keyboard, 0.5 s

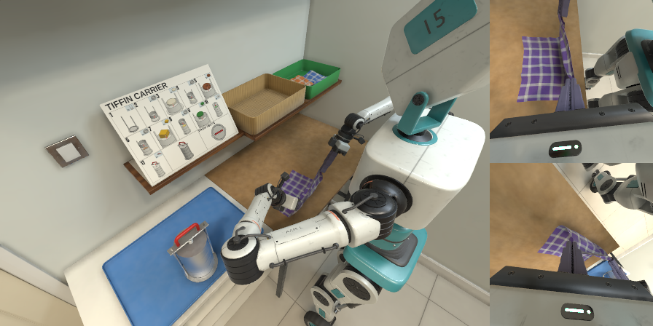R 341 787 770, -41 88 -23, -12 -30 -95, 2. L 185 800 582, 56 74 37, 74 -24 -63, 2. Base. Camera 900, -3 69 73, 100 5 0

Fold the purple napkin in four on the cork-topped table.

R> a18 f12 w12 i2 e3 l5 L> a13 f10 w12 i1
